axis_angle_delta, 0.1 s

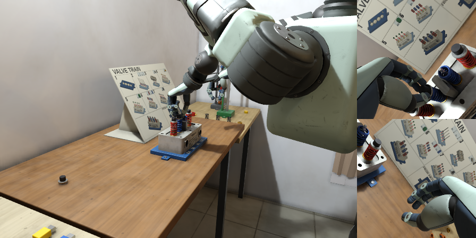R 520 -208 155, 0 0 -100, 87 50 0, 15, tips 12 26 105, 20 53 105, 6 53 105, -9 34 55. L 487 22 128, 0 0 -100, -95 -30 0, 10, tips 12 -27 104, 20 -50 105, 5 -50 105, -8 -34 54. Base. Camera -137 584 350, 72 -64 -27, -66 -75 3

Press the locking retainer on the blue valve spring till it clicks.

right position: 0.0 0.0 0.0; rotation: -0.95 -0.32 0.05 0.1; gripper: 1.5; thumb: 0.0 0.0 0.0; index: 0.0 0.0 0.0; middle: 0.0 0.0 0.0; ring: 0.0 0.0 0.0
left position: 0.0 0.0 1.1; gripper: 0.7; thumb: 0.0 -0.2 -0.1; index: 0.0 0.2 -0.1; middle: 0.0 0.1 0.0
base: 0.0 0.0 0.0
